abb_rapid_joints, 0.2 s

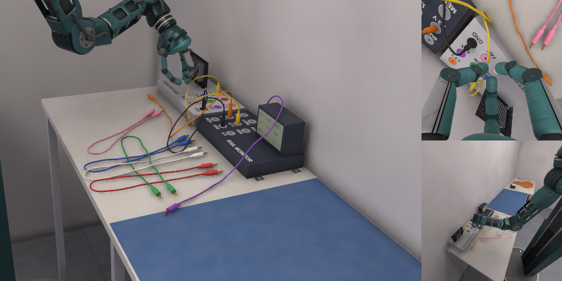R joints -3 21 86 -51 -97 -89, 540 -89 120, 22 -18 -96, 10 98 -16, 14, tips 0 -15 153, 13 8 153, -14 8 153. Torso joints 779. Base. Camera -589 -1072 677, 71 54 -45, 63 -77 6
MoveAbsJ [-3.0,21.1,86.4,-51.3,-97.2,-89.1], vmax, fine, tool0;
g_MoveTo 14.0;
Set_thumb [0.0,-14.7,152.9];
Set_index [13.1,7.6,152.8];
Set_middle [-13.9,8.0,152.7];
Set_torso [778.9];
Set_base [0.0,0.0,0.0];

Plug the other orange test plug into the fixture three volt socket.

MoveAbsJ [-8.6,23.9,81.6,-47.9,-97.2,-91.2], vmax, fine, tool0;
g_MoveTo 3.1;
Set_thumb [0.0,-8.6,152.9];
Set_index [8.1,4.6,152.9];
Set_middle [-8.8,5.0,152.8];
